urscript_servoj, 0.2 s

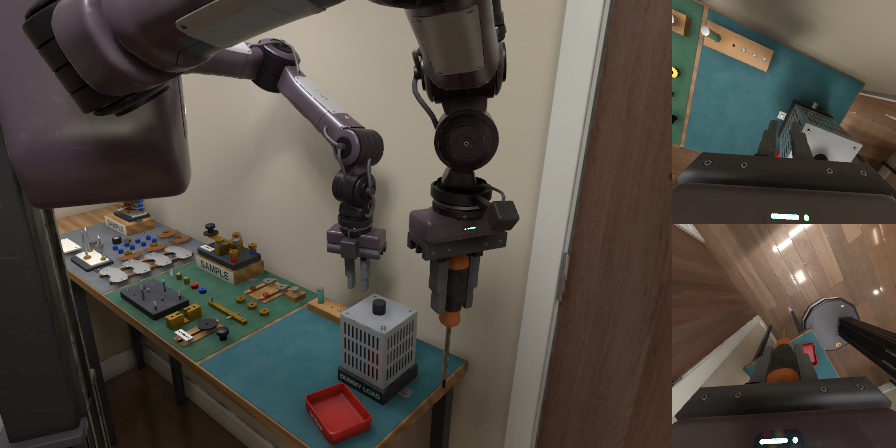R joints 116 53 -127 115 -69 7 -122, 431 -250 334, 0 0 -100, -100 -1 0, 29. L joints 81 27 -115 93 -61 -13 22, 448 117 174, 5 2 -100, 73 -69 2, 18. Torso joints 945. Base. Camera 116 -721 647, 30 88 -36, 94 -33 -1
servoj([2.0184, 0.9219, -2.2219, 2.0035, -1.1987, 0.1223, -2.1369]) # right
rq_move(188) # right
servoj([1.4198, 0.4774, -2.0067, 1.6264, -1.0672, -0.2189, 0.3782]) # left
rq_move(212) # left
set_torso([0.945])
set_base([0.000, 0.000, 0.0000])

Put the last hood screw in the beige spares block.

rq_move(254) # right
servoj([1.4790, 0.3915, -2.0396, 1.6233, -1.0727, -0.1540, 0.0370]) # left
set_base([0.000, 0.000, -0.0001])
